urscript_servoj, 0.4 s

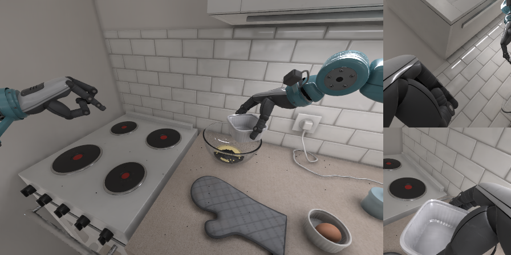R joints 127 54 -105 105 100 -50 54, 537 -159 246, -6 47 -88, 99 13 0, 89, tips 16 -6 124, 21 100 125, 4 96 125. L joints 46 58 -6 110 108 -49 -30, 517 240 311, 51 -58 -63, -33 54 -77, 0, tips 21 -44 80, 17 -48 124, 6 -43 75. Torso joints 298. Base. Head 0 31. Camera 162 0 466, 85 0 -52, 0 -100 0
servoj([2.2218, 0.9424, -1.8353, 1.8261, 1.7432, -0.8709, 0.9422]) # right
rq_move(19) # right
set_thumb([0.016, -0.006, 0.124]) # right
set_index([0.021, 0.100, 0.125]) # right
set_middle([0.004, 0.096, 0.125]) # right
servoj([0.8031, 1.0067, -0.1025, 1.9263, 1.8927, -0.8586, -0.5189]) # left
rq_move(255) # left
set_thumb([0.021, -0.044, 0.080]) # left
set_index([0.017, -0.048, 0.124]) # left
set_middle([0.006, -0.043, 0.075]) # left
set_torso([0.298])
set_base([0.000, 0.000, 0.0000])
set_head([0.0016, 0.5482])

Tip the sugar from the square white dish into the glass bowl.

servoj([2.2230, 0.9427, -1.8346, 1.8261, 1.7438, -0.8721, 0.9419]) # right
rq_move(58) # right
set_thumb([0.017, 0.030, 0.125]) # right
set_index([0.020, 0.077, 0.128]) # right
set_middle([0.005, 0.077, 0.123]) # right
set_thumb([0.021, -0.044, 0.081]) # left
set_index([0.017, -0.048, 0.125]) # left
set_middle([0.006, -0.044, 0.074]) # left
set_base([0.000, 0.000, -0.0001])
